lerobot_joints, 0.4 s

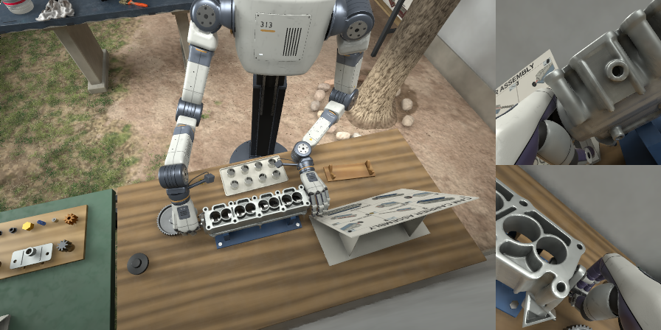R joints 23 17 -6 85 26 -71 -12, 623 -260 89, 0 0 -100, 96 28 0, 0, tips 17 44 123, 22 53 126, 7 46 124, -12 47 122, -27 50 110. L joints -3 16 -36 97 -73 -51 94, 533 156 61, 69 14 -71, -67 -24 -70, 44, tips 15 -18 124, 21 -76 125, 4 -76 125, -12 -77 122, -27 -79 109. Torso joints 824. Base. Camera 854 -77 950, -49 -1 -87, -4 100 1
{"right_j1.pos": 22.7, "right_j2.pos": 16.5, "right_j3.pos": -5.5, "right_j4.pos": 85.3, "right_j5.pos": 25.9, "right_j6.pos": -70.6, "right_j7.pos": -12.3, "right_grip.pos": 0, "right_thumb_x.pos": 17.3, "right_thumb_y.pos": 44.4, "right_thumb_z.pos": 122.9, "right_index_x.pos": 22.2, "right_index_y.pos": 52.6, "right_index_z.pos": 126.2, "right_middle_x.pos": 7.3, "right_middle_y.pos": 46.2, "right_middle_z.pos": 124.4, "right_ring_x.pos": -12.4, "right_ring_y.pos": 47.2, "right_ring_z.pos": 122.0, "right_little_x.pos": -27.2, "right_little_y.pos": 49.5, "right_little_z.pos": 109.6, "left_j1.pos": -3.3, "left_j2.pos": 15.6, "left_j3.pos": -36.1, "left_j4.pos": 96.9, "left_j5.pos": -72.9, "left_j6.pos": -51.4, "left_j7.pos": 94.0, "left_grip.pos": 45, "left_thumb_x.pos": 15.4, "left_thumb_y.pos": -17.5, "left_thumb_z.pos": 124.4, "left_index_x.pos": 21.0, "left_index_y.pos": -75.9, "left_index_z.pos": 125.1, "left_middle_x.pos": 4.0, "left_middle_y.pos": -76.4, "left_middle_z.pos": 125.5, "left_ring_x.pos": -12.4, "left_ring_y.pos": -76.8, "left_ring_z.pos": 121.6, "left_little_x.pos": -27.3, "left_little_y.pos": -78.6, "left_little_z.pos": 109.3, "t1.pos": 824.2, "forward.pos": 0.0, "left.pos": 0.0, "turn_left.pos": 0.0}

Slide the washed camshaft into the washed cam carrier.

{"right_j1.pos": 22.7, "right_j2.pos": 16.7, "right_j3.pos": -5.4, "right_j4.pos": 85.9, "right_j5.pos": 26.1, "right_j6.pos": -71.0, "right_j7.pos": -12.3, "right_grip.pos": 0, "right_thumb_x.pos": 19.5, "right_thumb_y.pos": 75.7, "right_thumb_z.pos": 104.8, "right_index_x.pos": 18.5, "right_index_y.pos": 29.1, "right_index_z.pos": 114.8, "right_middle_x.pos": 5.3, "right_middle_y.pos": 39.1, "right_middle_z.pos": 119.1, "right_ring_x.pos": -12.4, "right_ring_y.pos": 47.2, "right_ring_z.pos": 122.0, "right_little_x.pos": -27.3, "right_little_y.pos": 49.4, "right_little_z.pos": 109.6, "left_j1.pos": -3.1, "left_j2.pos": 15.9, "left_j3.pos": -37.0, "left_j4.pos": 95.3, "left_j5.pos": -78.2, "left_j6.pos": -52.0, "left_j7.pos": 98.4, "left_grip.pos": 46, "left_thumb_x.pos": 15.6, "left_thumb_y.pos": -17.1, "left_thumb_z.pos": 124.4, "left_index_x.pos": 20.9, "left_index_y.pos": -75.7, "left_index_z.pos": 125.9, "left_middle_x.pos": 3.9, "left_middle_y.pos": -76.5, "left_middle_z.pos": 125.5, "left_ring_x.pos": -12.4, "left_ring_y.pos": -76.8, "left_ring_z.pos": 121.6, "left_little_x.pos": -27.1, "left_little_y.pos": -78.9, "left_little_z.pos": 109.3, "t1.pos": 824.6, "forward.pos": 0.0, "left.pos": 0.0, "turn_left.pos": 0.0}
